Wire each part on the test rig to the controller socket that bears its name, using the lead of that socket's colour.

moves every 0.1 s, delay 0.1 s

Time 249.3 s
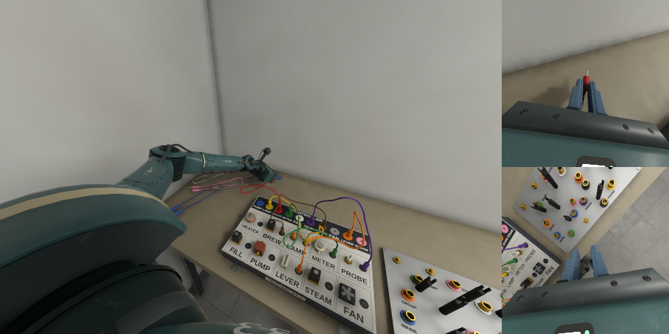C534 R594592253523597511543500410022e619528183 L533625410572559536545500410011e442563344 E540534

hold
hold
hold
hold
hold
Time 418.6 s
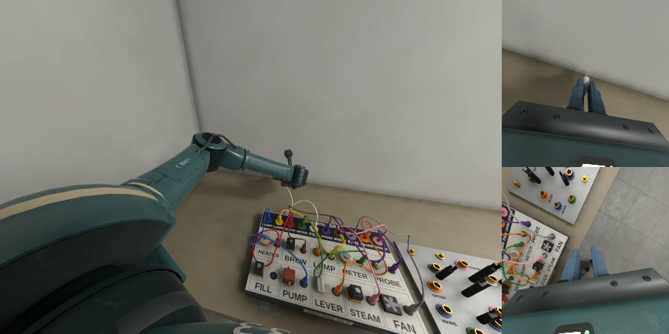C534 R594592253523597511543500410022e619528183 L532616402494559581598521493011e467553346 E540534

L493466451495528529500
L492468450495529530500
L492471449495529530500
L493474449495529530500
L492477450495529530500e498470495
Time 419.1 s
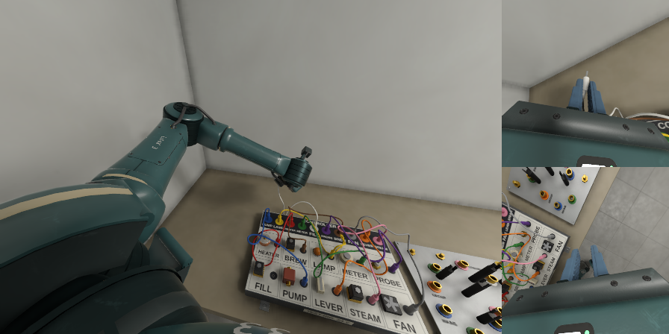C534 R594592253523597511543500410022e619528183 L528598375503565576557561446011e457535347 E540534

L492479450495529530500
L492481449496529530500
L492484448496529529500
L492487449495529529500
L492489449495529530500
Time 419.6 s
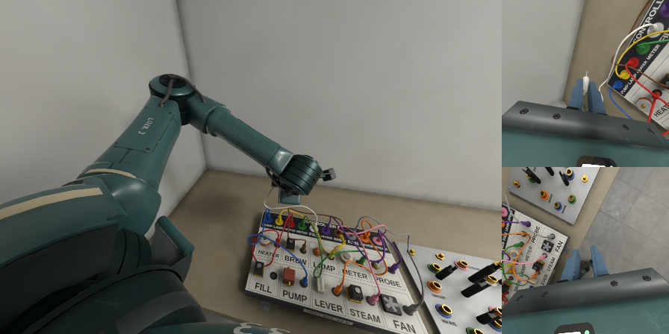C534 R594592253523597511543500410022e619529183 L523587348505573569483568429011e458522344 E540534

L491491449495529530500
L491494449495529530500e530479488
L491497449495529530500
L491500449496528529500
L491507453496526527500
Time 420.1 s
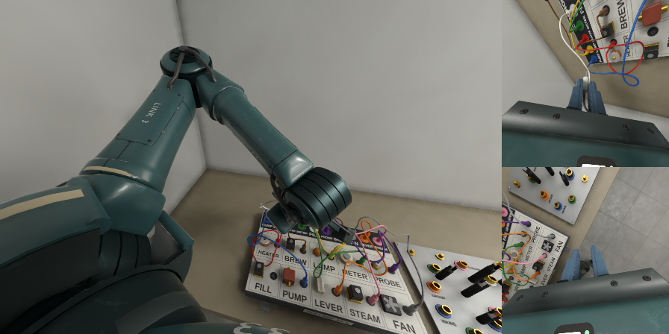C534 R594592253523597511543500410022e619529183 L517583320499579561419535453011e471511338 E540534

L492516460496523523500e543495480
L494530473497515516500e540499481
L496541486498508509500e536514489
L497548494
L498550498
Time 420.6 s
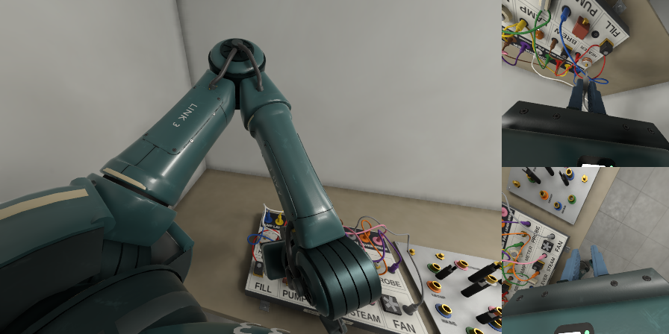C534 R594592253523597511543500410022e619529183 L513595303491580559401500484011e494511330 E540534

L498544500e517539503
L499535500
L499523500
L500512500
L500505499
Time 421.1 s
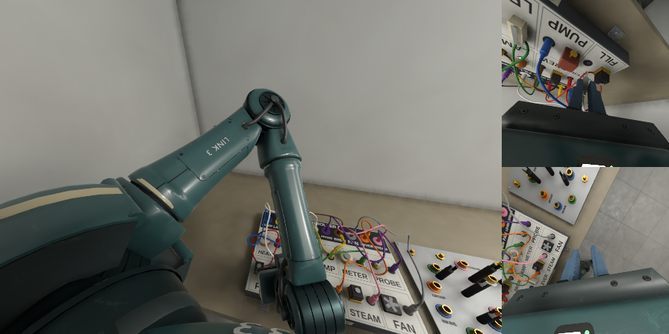C534 R594592253523597511543500410022e619529183 L512616302491580559401500485011e503528330 E540534

hold
L500500500
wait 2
L500502500
L500503499
L500504499
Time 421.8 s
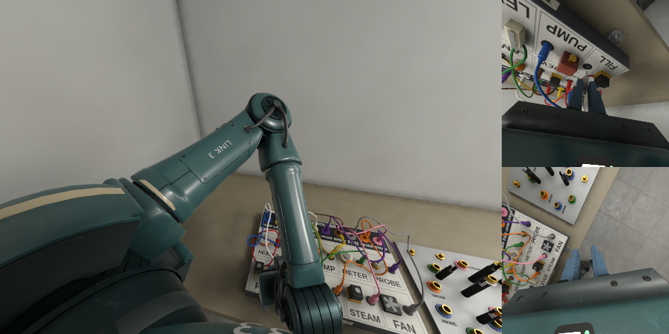C534 R594592253523597511543500410022e619529183 L512618302491581559401500485011e503530330 E540534

L500505499
L500506500
L500506500
L500505500
L500506500
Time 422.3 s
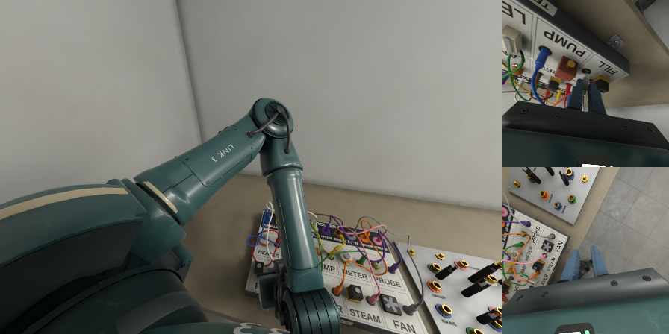C534 R594592253523597511543500410022e619529183 L512620302491580559401500485011e505532329 E540534

L500506500
L500507499
L500508499
L500508499
L500510499
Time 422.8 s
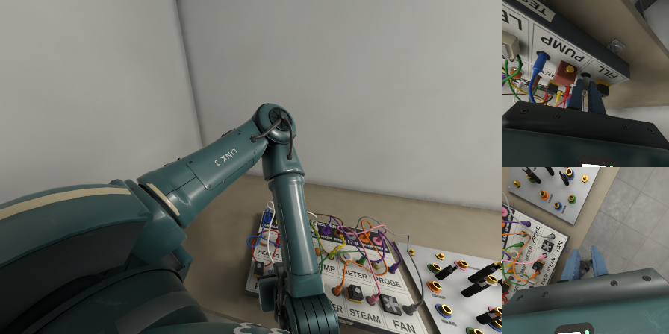C534 R594592253523597511543500410022e619529183 L512623302491580560401500485011e506534329 E540534

L500511499
L500513499
L500513499
hold
hold
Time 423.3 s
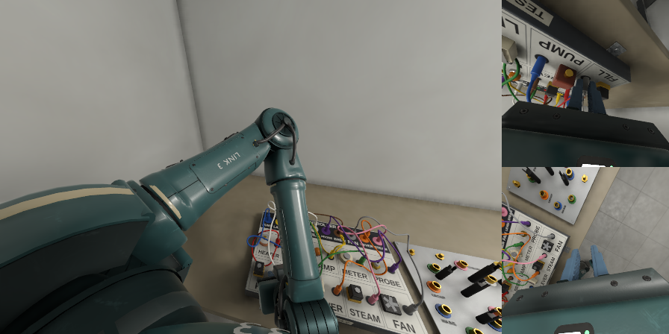C534 R594592253523597511543500410022e619529183 L513624302491579561401500485011e508536328 E540534

hold
L500505499498500500500
L500501500500500500510
L500500500500500500506
hold
hold
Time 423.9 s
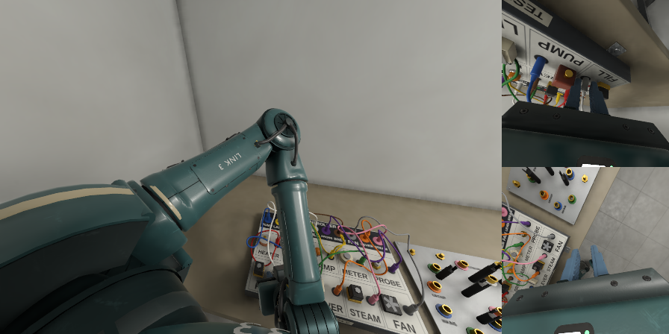C534 R594592253523597511543500410022e619529183 L512624302490578562401500485016e508536327 E540534

L500499500
L500496498
L501491495
L502481491
L502471488500500500540
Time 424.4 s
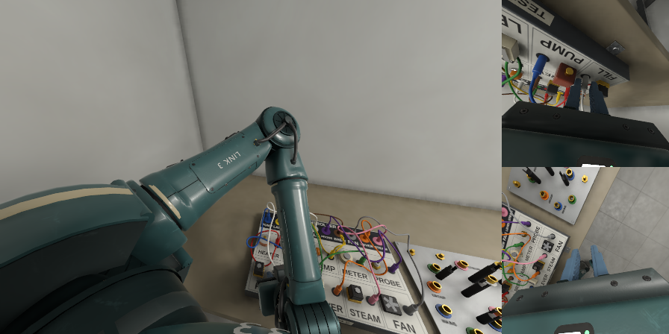C534 R594592253523597511543500410022e619529183 L512622301490578561401500485016e508535327 E540534

L502459489500500500540
L501450492500500500540e489463498
L500445497500500500533e482448494
L497445503500499500500e471449498
L490453516500494500500e457461508
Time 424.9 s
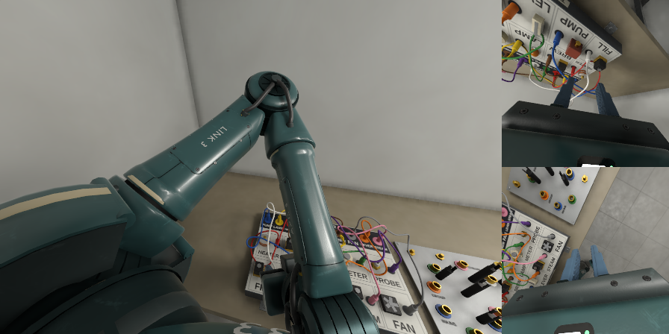C534 R594592253523597511543500410022e619529183 L513599296491579561401500485045e503517325 E540534

L482464530500490501500e445466512
L475474543500487501500e435476516
L470480550501484500500e428492520
L468483553501482500500e427503518
L468484553500482500500e428509512
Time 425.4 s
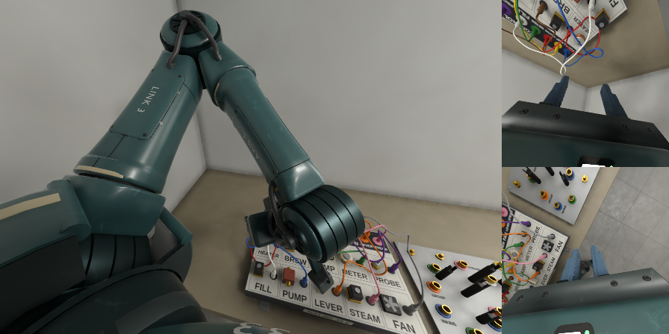C534 R594592253523597511543500410022e619529183 L505581311481579559405500469060e472502333 E540534

L469484552500483501500
L470485548501484501500
L477488537501488501500
L485492525501492501500
L493496513
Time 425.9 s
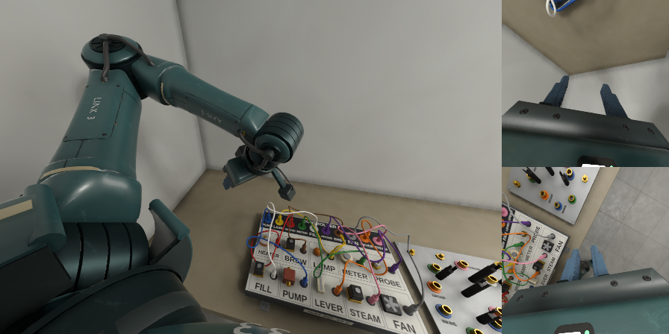C534 R594592253523597511543500410022e619529183 L488572339463579549420500440060e440509336 E540534

L499499504501499500500
hold
L500500500
hold
hold
